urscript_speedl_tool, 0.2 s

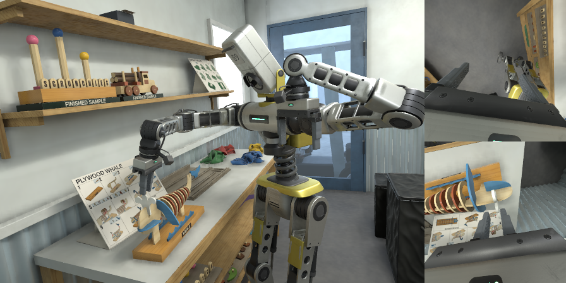R -255 309 918, -24 97 8, -33 0 -94, 23. L 227 163 777, 0 100 0, -52 0 86, 110. Base. Camera 553, -2 18 98, 100 9 0

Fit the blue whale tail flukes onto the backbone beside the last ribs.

speedl(in_tool([-0.051, -0.171, -0.043, 0.08, 0.05, 0.34]), a=5) # right
rq_move(201) # right
speedl(in_tool([0.000, 0.000, 0.000, 0.00, 0.00, 0.00]), a=5) # left
rq_move(0) # left
set_base([0.000, 0.000, 0.00])
